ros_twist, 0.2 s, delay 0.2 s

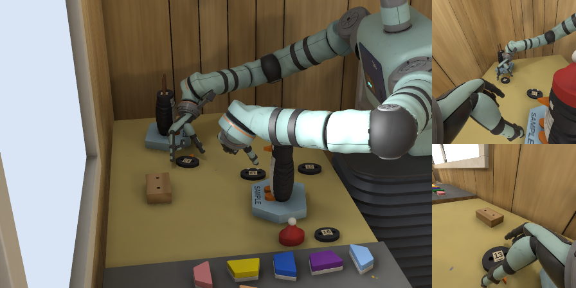R 611 -60 28, -27 57 -78, 91 42 -1, 54, tips 13 -6 105, 12 85 105, 5 37 62. L 490 198 151, -38 -32 -87, -64 77 0, 44, tips 13 0 104, 13 -77 105, 5 -36 62. Base. Camera 625 1424 805, -6 -89 -45, -100 8 -2

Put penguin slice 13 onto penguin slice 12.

right_twist: {linear: {x: 0.000, y: 0.001, z: -0.017}, angular: {x: 0.00, y: 0.00, z: 0.00}}
right_gripper: {position: 0.053}
right_thumb: {thumb_x: 0.000, thumb_y: 0.011, thumb_z: 0.000}
right_index: {index_x: 0.000, index_y: -0.010, index_z: 0.000}
right_middle: {middle_x: 0.000, middle_y: 0.000, middle_z: 0.000}
left_twist: {linear: {x: 0.000, y: 0.000, z: 0.000}, angular: {x: 0.00, y: 0.00, z: 0.00}}
left_gripper: {position: 0.044}
left_thumb: {thumb_x: 0.000, thumb_y: 0.000, thumb_z: 0.000}
left_index: {index_x: 0.000, index_y: 0.000, index_z: 0.000}
left_middle: {middle_x: 0.000, middle_y: 0.000, middle_z: 0.000}
cmd_vel: {linear: {x: 0.000, y: 0.000}, angular: {z: 0.00}}
